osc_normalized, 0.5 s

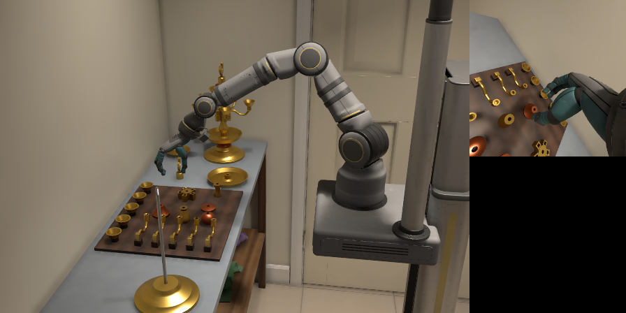R 589 -1 180, -1 1 -100, 97 25 0, 43, tips 13 11 105, 20 67 105, 5 67 105. Base. Camera 146 1336 857, 17 -89 -42, -98 -18 -2

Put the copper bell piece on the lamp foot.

[0.306, -0.238, -0.468, -0.010, 0.002, 0.012, -0.08, 0.000, 0.000, 0.000, 0.000, 0.000, 0.000, 0.000, 0.000, 0.000, 0.000, 0.000, 0.000]
